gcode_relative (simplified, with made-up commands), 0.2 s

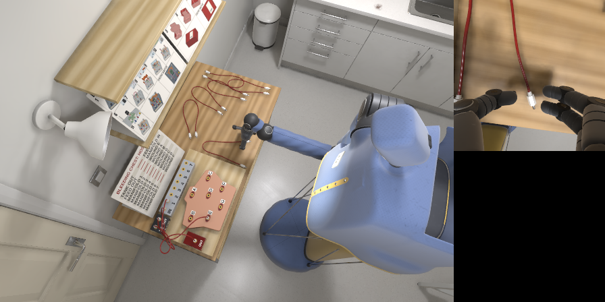R 565 -264 853, 9 -1 -100, 10 -99 2, 41, tips 0 -33 159, 15 31 160, -15 31 160. Base. Camera 389 439 2438, 14 -35 -93, -93 -37 0

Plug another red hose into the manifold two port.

G91 G1 X-0.8 Y-1.6 Z-7.4 A-0.1 B0.5 C4.5 S31.5
M100 (thumb) 0.0 5.0 0.0
M100 (index) 0.0 -5.2 0.3
M100 (middle) 0.0 -5.7 0.4
